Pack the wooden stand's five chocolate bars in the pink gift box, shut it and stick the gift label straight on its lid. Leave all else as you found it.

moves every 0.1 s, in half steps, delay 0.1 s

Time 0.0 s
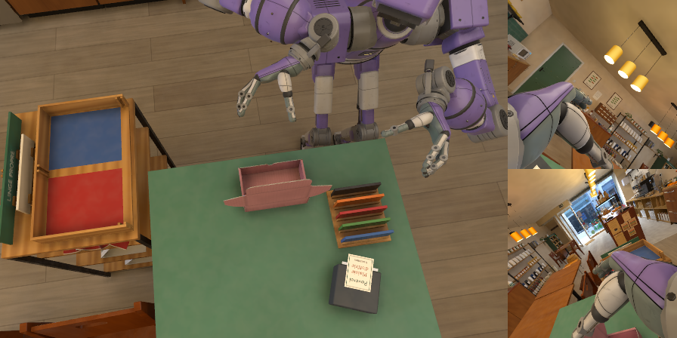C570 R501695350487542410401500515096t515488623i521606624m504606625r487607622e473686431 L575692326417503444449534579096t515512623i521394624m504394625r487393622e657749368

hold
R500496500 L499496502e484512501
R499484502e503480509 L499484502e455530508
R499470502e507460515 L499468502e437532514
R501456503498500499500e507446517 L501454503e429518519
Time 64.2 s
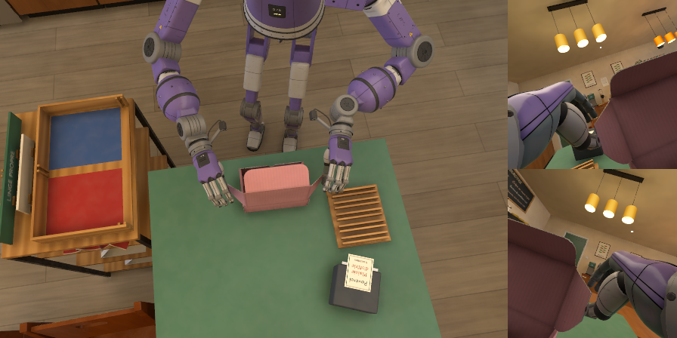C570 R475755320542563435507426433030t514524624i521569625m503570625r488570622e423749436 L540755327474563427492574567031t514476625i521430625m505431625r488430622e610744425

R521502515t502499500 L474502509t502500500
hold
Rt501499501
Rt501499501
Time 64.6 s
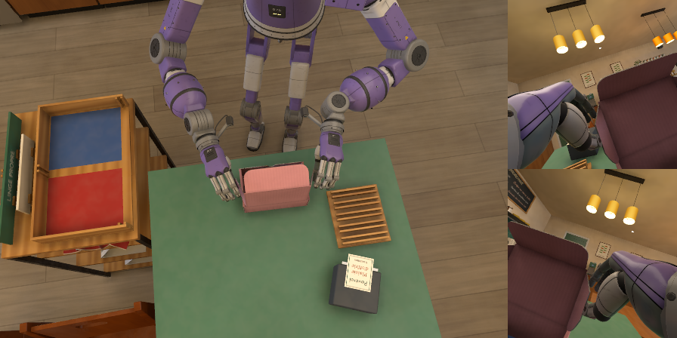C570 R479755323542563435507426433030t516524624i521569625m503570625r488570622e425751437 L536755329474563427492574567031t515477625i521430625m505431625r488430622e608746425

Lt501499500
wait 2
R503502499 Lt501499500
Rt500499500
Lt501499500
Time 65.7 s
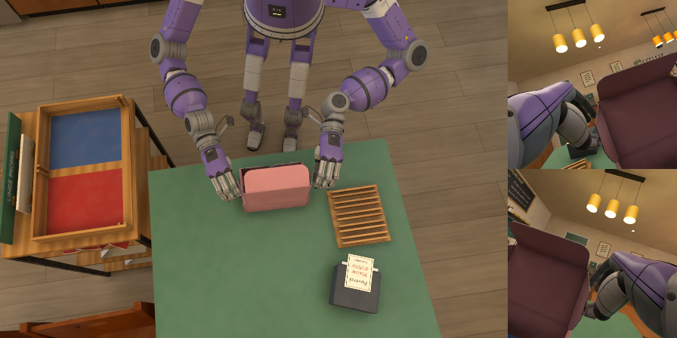C570 R479756323542565437508428431033t515523624i521571625m504571625r488572622e424750436 L536755329473565429492572569032t515477625i521429625m504430625r488429622e608745424

R504502488537498503500t501491500e477446452 L497500486537504503500t501509499m500496500
R508500491530486502500 L495500489531514504500
R512500494524474500500 L491500492524526507500
R511500498518468495500t502500500 L486500495516532509500
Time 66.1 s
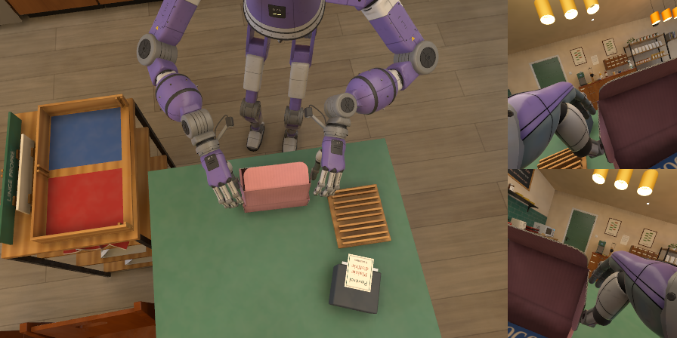C570 R481756321542580457512448416053t514511624i521578625m504579625r487578622e419738426 L535755327469580449493552585051t515488624i521422625m504422626r488421622e611737415

R512502501513468495500t502501500e488444468 L484502499510534507500t501500501
R512502504507466493500t502502500e508480478 L483502503504536508500t501499501
R518502510503466492500t502503500 L484504506502534508500t501498501
R517504514498470492500t502503500 L483508510498528506500t502498501
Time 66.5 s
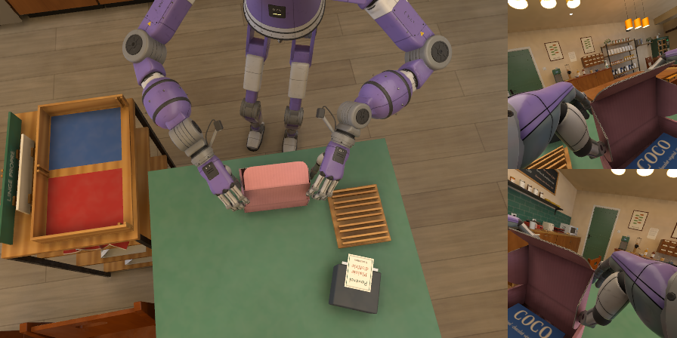C570 R483757321552582476531456416052t515511624i521578625m504579625r487579622e416726418 L531756327455582465512545589052t515488624i521422625m504422626r488421622e615728412

R514508519495478494500t502503500 L485510514495520504500t502498500
R506516526489488495500 L490516522489512502500
R501520530485494497500 L494520530486508500500t501499500
R499524533484496499500t501501501 L493524531486504500500t501499500
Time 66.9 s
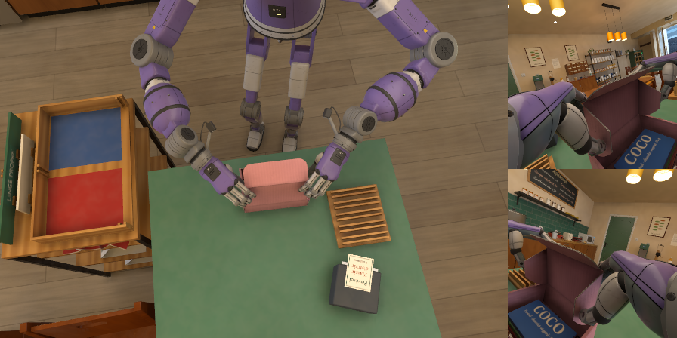C570 R486758325559579482542451424049t515515624i521579625m504579625r487579622e419731419 L528758330447579469525549584049t515485624i521422625m504422626r488421622e617726413

R499528533484496499500 L493528531486504500500
R499530526487496498500 L495528525486504500500
R500528522490496498500t501501500i499498501 L498526520487504498500i500501500
R501518513494498498500i499497501 L499518512
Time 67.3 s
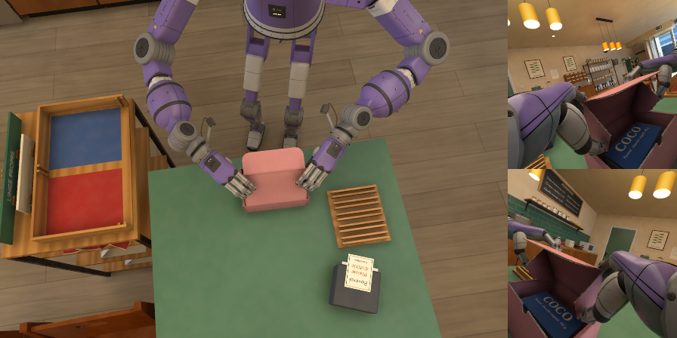C570 R486764331561575474544441432049t515515625i521580625m504579625r487579622e419740428 L527763336446575462528558576049t515485624i521421625m504422626r488421622e616736422

L499508504497500501500
Ri500496500 Li499502500
R500502500500500500500t500501499 Lt500499500
Ri500496499
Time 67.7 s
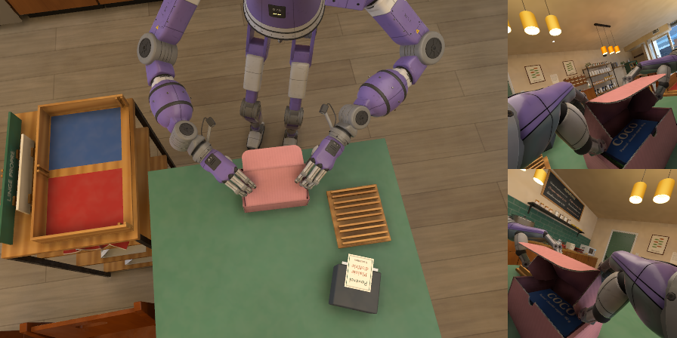C570 R486765333561574473544440433049t515515625i521580626m504579625r487579622e419741429 L527765337446574461528560575049t515485624i521421625m504422626r488421622e615737423

hold
Ri500497499m500499500r500499500 L500500500
R481492496504502501500i500499500m500495500r500495500 L509498501496506499500
R456480494507506500500t500500501 L522496500490516500500i501501501
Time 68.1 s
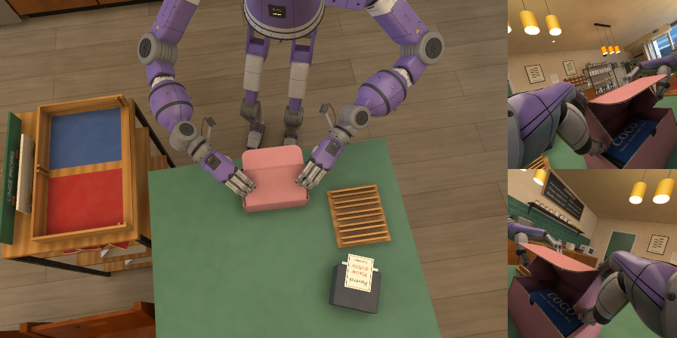C570 R486766333561574473544440433049t515515624i521579625m504579625r487578622e420742429 L527765337446574461528560575048t515485624i520422625m504422626r488421622e615737423

R437472503510512502500i501500500m500495500r500495500e448458515 L522496500492516502500
R438472523513518506500i500501500m500495500r500496500e429446529 Li501502500
R455478540512520508500t500507499i500496500m500499500e428442538
R479488551508518510500t500502500i500499500m500499500r500499500 L499500502500500500500
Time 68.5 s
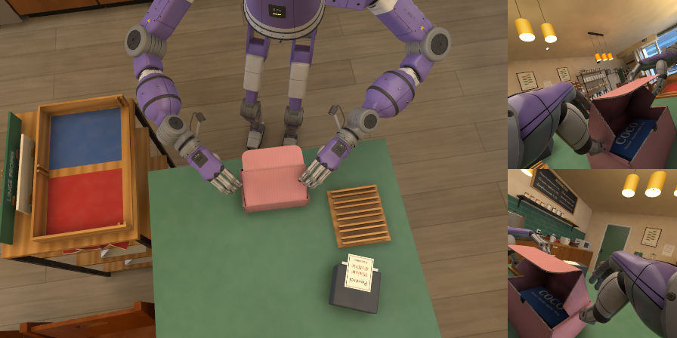C570 R475761334557578473539446426046t515515625i521579625m504572625r488572622e410734432 L530764337442572462534564569048t515484624i521421626m504422626r488421622e618733423

R494494554503516509500t500506500i500495500m500499500r500499500
R501496559504516508500t500505500i500495500e471488546 Lt500501500
R503496570506518509500e489530565 Li500502499
R500494578505522513500i500499500m500499500
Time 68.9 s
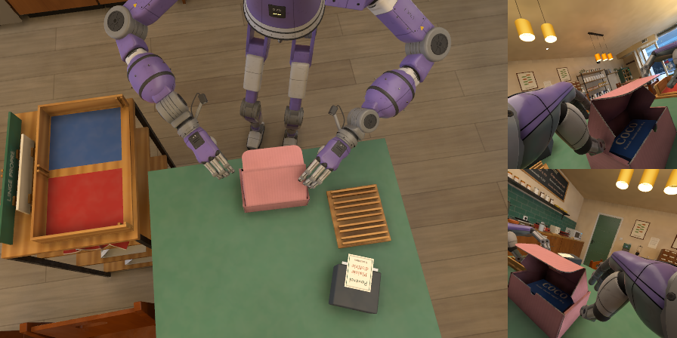C570 R472759345548582470533451419036t515521625i521574625m504571625r488571622e400726441 L530764337442572462534564569048t515484624i521421626m504422626r488421622e618733424

R505496584506526516500t500509498i500496499m500497499 L502500501
R518494583507528517500t500502500i500498500m500499500
R544498567507526515500t500499500 Li499502500
R570500539505522513500
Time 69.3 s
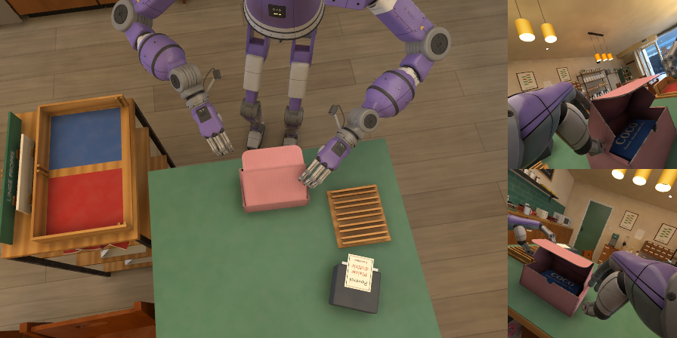C570 R474758364532589466521459411027t515527624i521570625m505569625r488570622e403739456 L530764337442572462534564569049t515485624i521422625m504422626r488421622e618733424

R589504515506516509500
R596504506505510506500 Li500502500
R595504503504508505500e592550444
R595504503503508507500
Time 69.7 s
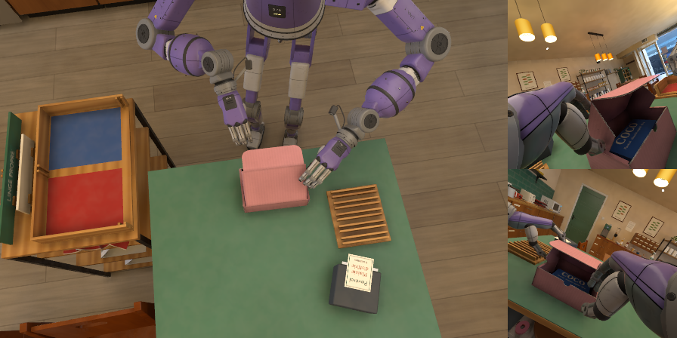C570 R489759367524591466514463408030t515524624i521570625m504569625r488570622e417750449 L530764337442572462534564569048t515485624i520422625m504422626r488421622e618733424

R584502502503508507500
R567502502504506505500
R542502502
R517502500
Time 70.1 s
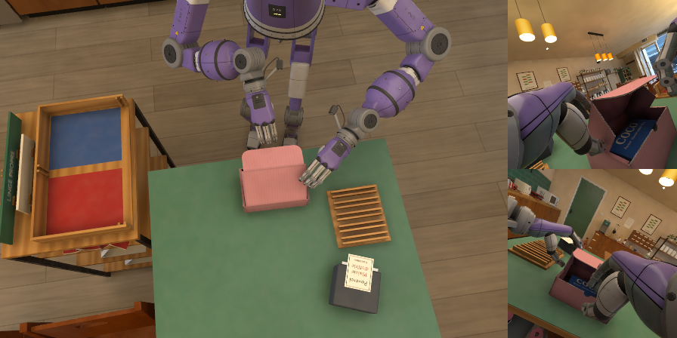C570 R506760368518593467510465407030t515524624i521570625m504569625r488570622e435757439 L530764337442572462534564569048t515485624i521422625m504422626r488421622e618733424

R503500499500500500500 Li501501500
hold
hold
R500500490
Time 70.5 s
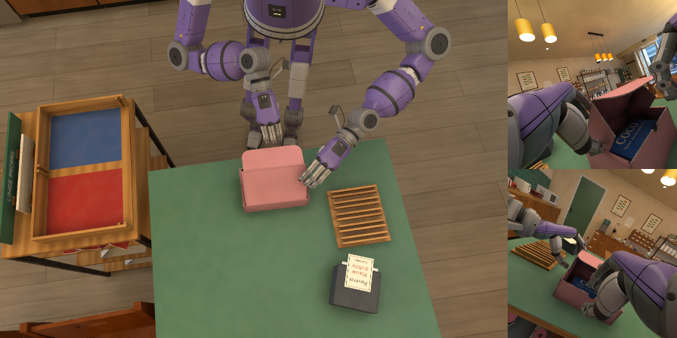C570 R509760368518593468510466407030t515524624i521570625m504569625r488570622e438758438 L530764337442572462534564569048t515485624i521422625m504422626r488421622e618733424

R499500477500498500500 L497500501500498500500
R500508476497498501500
R501522484496498499500 L499500502
R500534490494500498500m499501500
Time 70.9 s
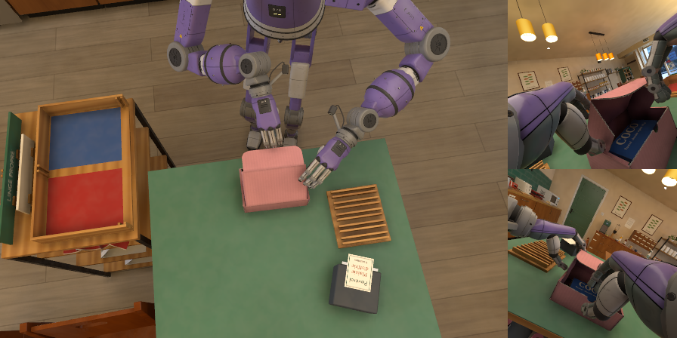C570 R509761364518593467511464407030t515524624i521570625m504568625r488570622e438757437 L530764337443572461533564569049t515485624i521421625m504422626r488421622e618734424

R500536493491500499500m499503500e488506521 Li500502501
R500538490488500499500
R499534487487500498500 Li499503500
R501532484484500499500 Li500504500
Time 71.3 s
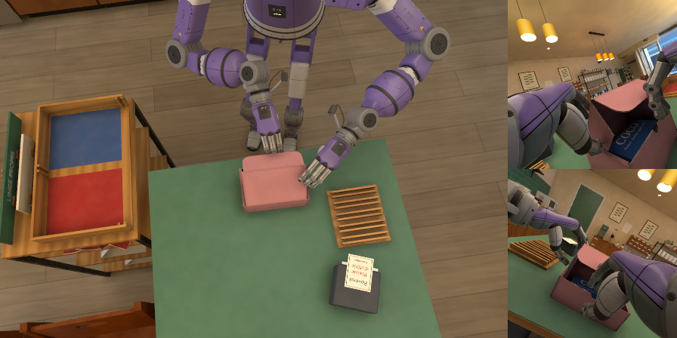C570 R509768362519590460511458410030t515524624i521570625m504569625r488570622e436759441 L530764337443572461533564569049t515485624i521420626m504422626r488421622e618734424

R502528480481500496500m500502501 Li500504499
R502526477478500497500
R499524473478500497500
R500516478484500499500 L498506506499502494500
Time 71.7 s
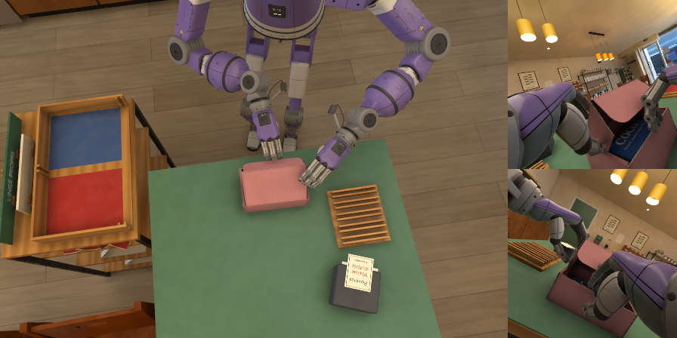C570 R509774357520583448510446417031t515524624i521570625m504570625r488570622e437761447 L530764337443572461533564569049t515485624i521421625m504422626r488421622e618734424

Rm500502500 L499514516499504487500
R501500498498500499500 L498516523499508477500
L497516525498510467500i501506500
R499498504 L499516519498510464500i501506500
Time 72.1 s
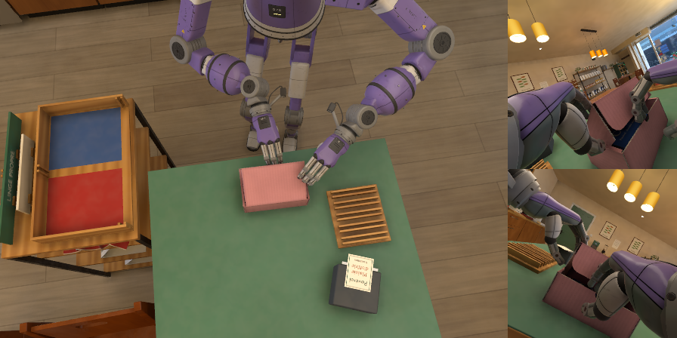C570 R509775355521580444509441420030t515524624i521570625m504570625r488570622e438762449 L530767341450578462543560567049t515485624i521420625m504422626r488421622e619731423

R499494512m500503501 L501520520498510467500
R497492518 L500524517499508477500
R498492520 L500528514500506486500i500506499
R496494519 L499532512500502493500
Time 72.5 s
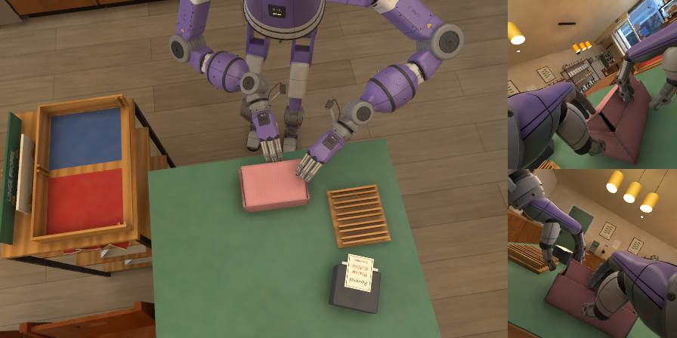C570 R509774358521580444509441420031t515524624i521570625m504571626r488570622e437762450 L530771344464586464558551563048t515485624i521422626m504422626r488421622e621724418

R498492520m500499500 L500530507
R500494514m500498499 L501524506i500502500
R500496507 Li500501500
R491488496503496499500e479488485 L504490498499498502500
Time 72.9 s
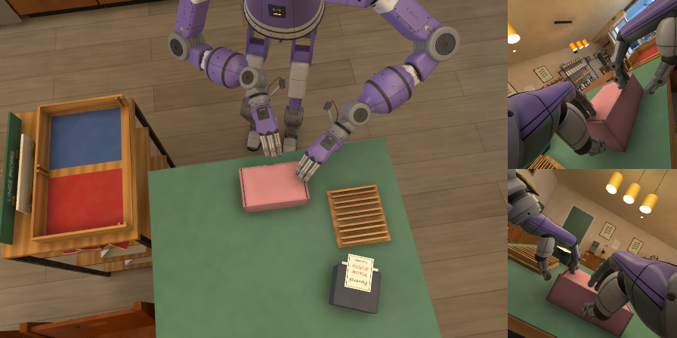C570 R508772361521580444509441420031t515524624i521570625m504571625r488570622e436762452 L530777346466587464559550563047t515485624i521425625m504421626r488421622e620727419

R476472486504490498500e456472469 L511466495498492503500i500499500
R460456477506486499500e436456458 L515448493496488502500i500497500
R452448474508484498500 L516440494496486502500e515474506
R455448474508484498500 L515442493496486502500e515474503
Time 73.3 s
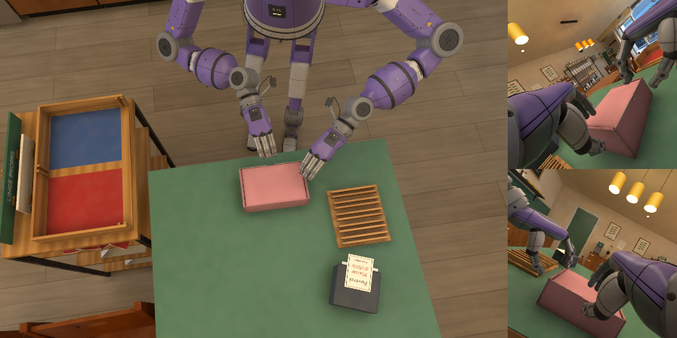C570 R501764357526582449516444418031t515524624i521570625m504570625r488570622e424754445 L533767345467585459553552566048t515485624i521423625m504421626r488421622e623723421

R463456479506486499500 L513452495496488502500e510480502
R477470487503490499500 L511468495496492502500e506486502
R489486495 Le503494502
R498498499
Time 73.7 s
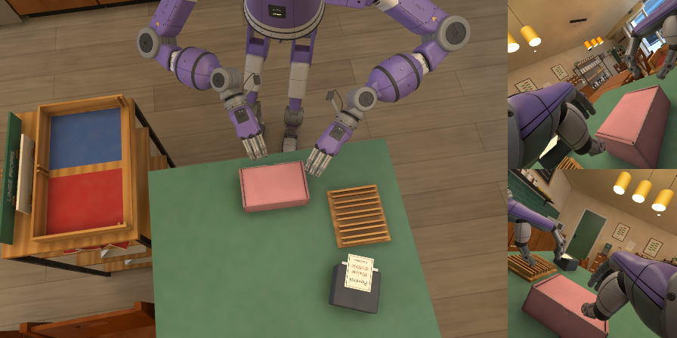C570 R497758355530583453522446418031t515524624i521570625m504570625r488570622e417747441 L535760344469584456549554568048t515485624i521422625m504421626r488421622e625720421

hold
Ri500499500r500499500 Lt500499500m500501500r500501500
R486504488504492501500t500504500i500495500m500496500r500495500 L512500486499496502500t500494500i500506500m500507500r500506500
R467506470509480501500i500495500r500495500 L532500468496490502500t500488500i500511500m500512500r500512500
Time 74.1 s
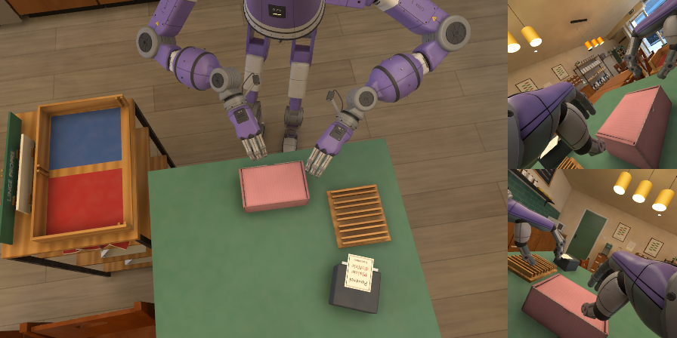C570 R496758355531583454522447418030t515524624i521569625m504570625r488570622e416746441 L535760343468584455548555568048t515485624i521422625m504422626r488422622e625720422

R452504457512470501500t500504500i500495500m500496500r500495500 L551502448493484503500t500488500i500511500m500511500r500511500
R447502454513466499500t500503500i500495500m500495500r500495500 L563502437492478504500t500496499i500501500m500501499r500506500
R451500459510470500500t500503500i500495500r500495500 L560502442493480503500t501491498i500504499m500503499r500503500
R463498469506480499500t500503500i500495500m500495500r500495500 L543502459494486501500t500501500i500500501m500501500
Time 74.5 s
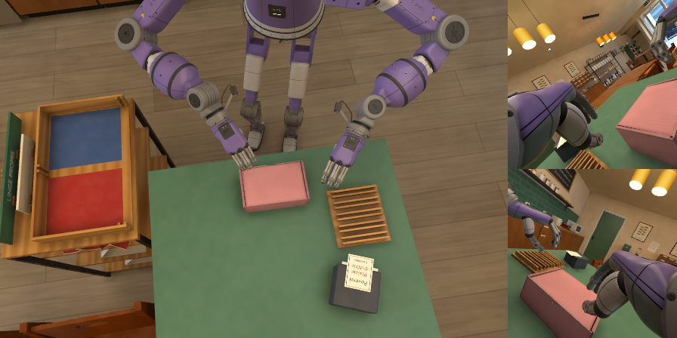C570 R486759346539587469541454421018t515530624i521562626m504563625r488562622e404726432 L548761331473581447537559572026t515473624i521432625m504432625r488433622e624722423

R476500481506486499500t500504500i500494500m500495500r500495500 L528500471494490501500t500496500i500504500m500503500
R478500482506488499500t500504500m500495500r500496500 L524502475496490502500t500491498i500506499m500504499
R478502482506488499500t500504500m500495500 L524502475496492502500t500499500i500502500m500501500
R476502479504488501500t500504500m500497500 L528502473497492501500t500503501i500499501
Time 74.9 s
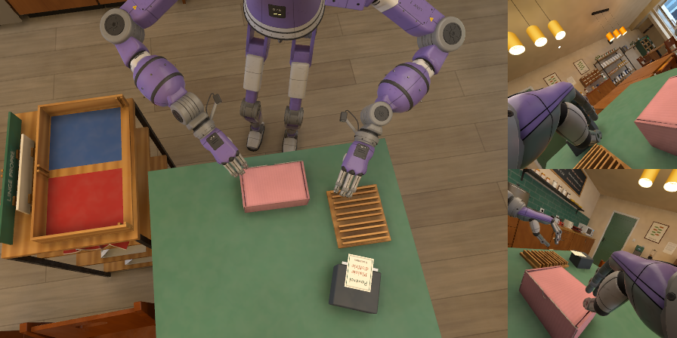C570 R481760342542588476549456424008t515534624i521556626m504557625r488557622e402713426 L553761325476579443532562572014t516466623i521437625m504436624r488434622e623725424

R472502473506486502500t500501500i500499500m501500500 L533500467496488502500i500497501
R471500472506482502500t500505499i500497499m500499500e514522490 L536500462494486501500
R473502476507480500500t500501500i500500499 L539502461494486501500
R466500469507476500500t500502499i500499499 L544502450493486503500
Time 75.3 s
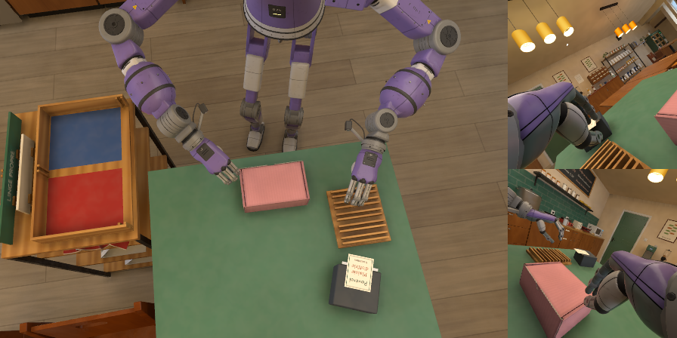C570 R476760338543589484556460428003t515538624i521554625m504556625r488556622e403712424 L560761318480577439526564572022t515471624i521435626m504435625r488434622e622727424

R455504459510472500500t500500501i500502501 L549508436492484504500
R451504454512470501500 L543516423491484503500
R455504456512470501500m500501500 L526528421491488503500
R469502471507478500500 L506536424492492502500
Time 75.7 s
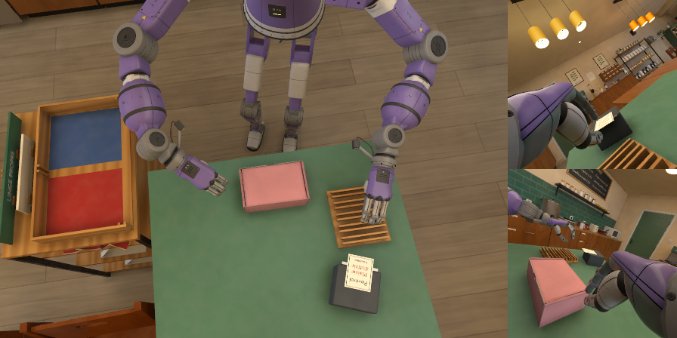C570 R466761329545589501571465440003t515538625i521556626m504555625r488556622e416717412 L570764302484572433516569571022t515471624i521434626m504435625r488434622e613737418

R485502487 L492540427492496502500
L485536434493500500500
L484534443494500501500
L488522460
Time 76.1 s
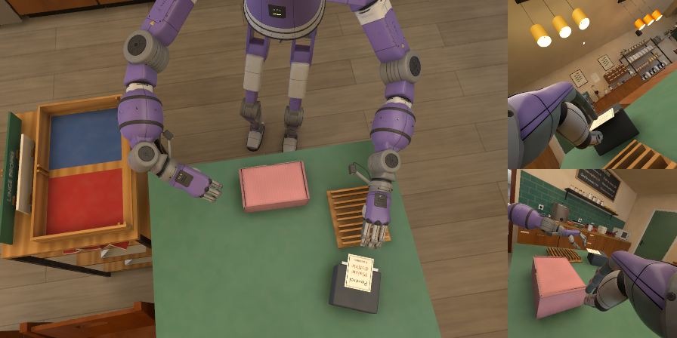C570 R464761328545589504574465442003t515538625i521556626m504556625r488556622e421716409 L568771289485569429515572568022t515471624i521434626m504435625r488434622e601744411

L495512482
L501502496498500499500
hold
hold
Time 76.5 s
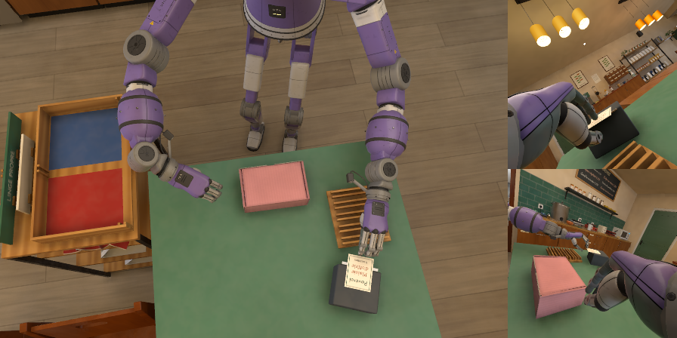C570 R464761328545589504574466442003t515538625i521556626m504556625r488556622e421716409 L567773285485568429514573567022t515471624i521434626m504435625r488434622e593746407

hold
L496500485t500494500i500506500m500505500r500506500
L492500470
R500500500 L491500460i500506500m500505500r500506500
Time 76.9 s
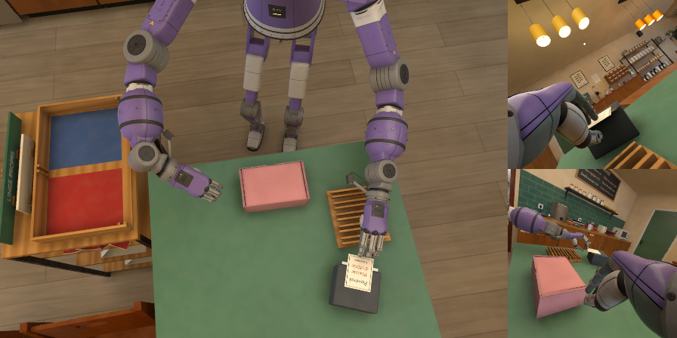C570 R464761328545589504574466442003t515538625i521556626m504556625r488556622e421716409 L567773283485568429514573567017t515469624i521437626m504437625r487437622e592746406

L493502464t500495500i500507500m500505500r500506500
L496500478i500506500m500505500r500506500
Lt500496500i500507499m500505500r500506500
Lt500497499i500503499m500500499r500505499
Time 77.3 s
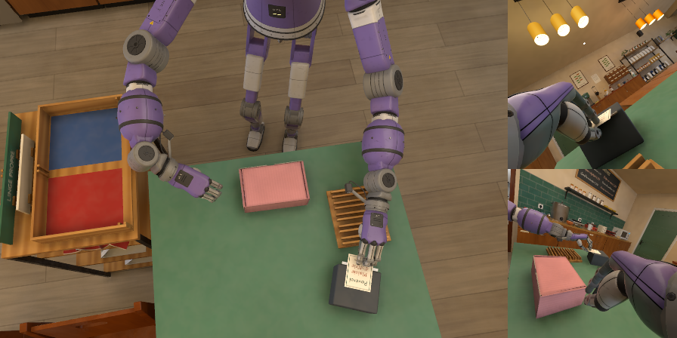C570 R464761328545589504574466442003t515538625i521556626m504556625r488556622e420716409 L565773278485568428514573567005t515465625i521445626m504444626r487446622e586744399

Lt500491497i499505498m500501499
Lt501490496i499505497
L500502500t501488496i499508497m500503499
L501494503497500501500i500509497m500503499r501503499
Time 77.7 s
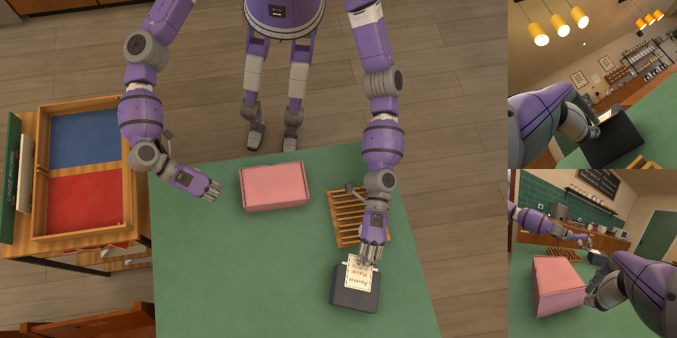C570 R464761328545589504574466442003t515538625i521556626m504556625r488556622e420716409 L565773278485568428514573566001t515461623i521445625m504444625r487447622e586744399

L502484508493500503500t501490497i500510497m501504499
L503476517491500503500i499511496r501504498
L504470522491500503500t501490496m500504498
L505464521492500502500t502489496i499509496m500504498r500501500
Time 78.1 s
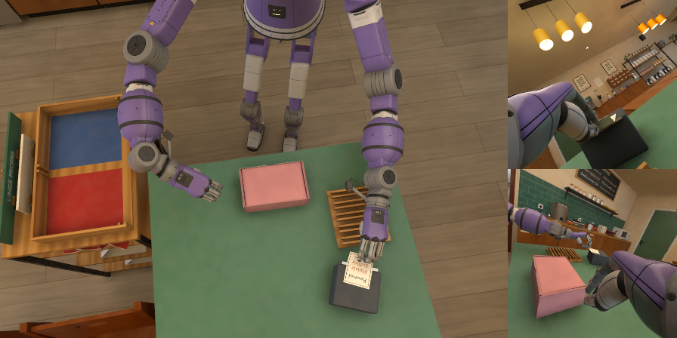C570 R464761328545589504574466442003t515538625i521556626m504556625r488556622e420716409 L566768280484564425513577562000t515458623i521448625m504446625r488451620e588747403

L505460521492500502500r500499501
L506452523492500502500
L504448529492500502500m500504498r500501500
L493446539493498503500
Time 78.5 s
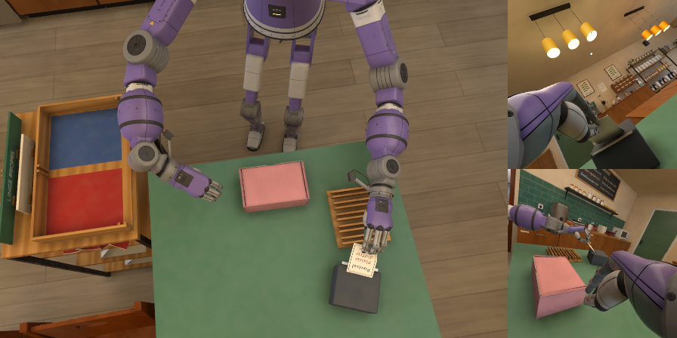C570 R464761327545589504574466442003t515538625i521556626m504556625r488556622e420716409 L567758285483559421512581558000t515458623i521448625m504446624r488450621e594747409

L476454549494496501500e532502539
L446472560496492499500e506520543
L423494566496488499500
L411508569497486501500
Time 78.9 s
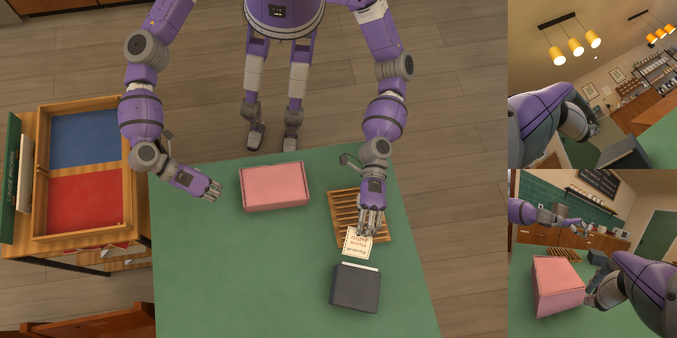C570 R464761328545589504574466442003t515538625i521556626m504556625r488556622e421716409 L560752295487557419510582556000t515458623i521448625m504446624r488451621e598748415

L411506569497486501500
L412506568496488499500e428552548
L411508569496488499500e419548551
L412506568497486501500e410542552
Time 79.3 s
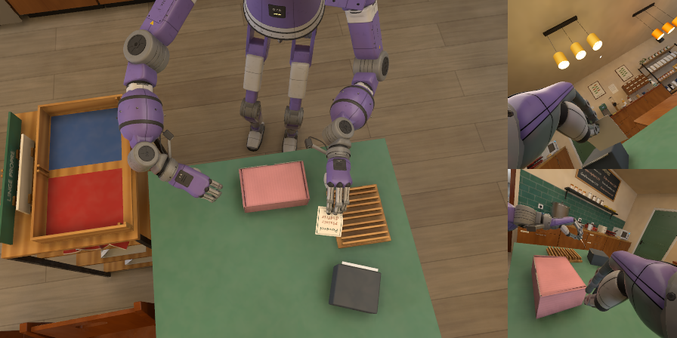C570 R464761328545589504574466442003t515538625i521556626m504556625r488556622e421716409 L541753310495554416504584554000t515458623i521448625m504446624r488451621e585760426

L410506567497486501500e409534551
L409508568496486499500m501505497e431522540
L409506568496486499500e459510518
L416504566496488499500e477502498
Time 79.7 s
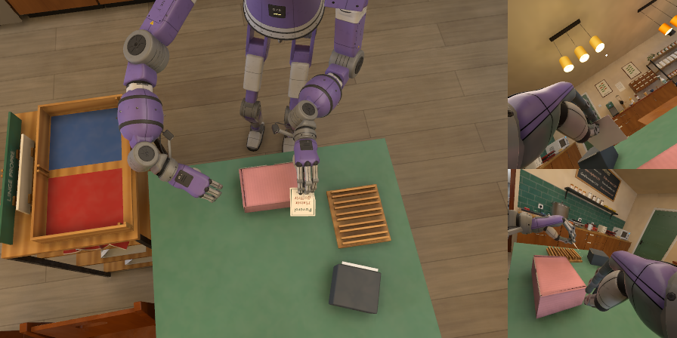C570 R464761328545589504574466442003t515538625i521556626m504556625r488556622e421716409 L521754326504552415498585552000t515458623i521448625m505446624r488451621e566768436

L418504562497488501500e477500487
L434506549497490501500e480498484
L452506535497494501500e484498484
L475504519e492498490
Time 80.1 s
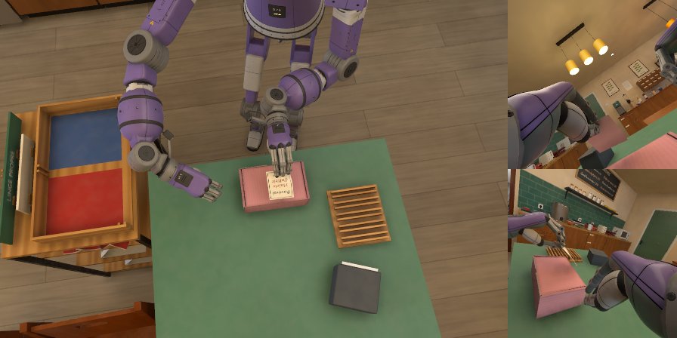C570 R464761328545589504574466442003t515538625i521556626m504556625r488556622e421716409 L508755336510550414494587549000t515458623i521448625m505447624r488451621e563767434

hold
hold
hold
hold
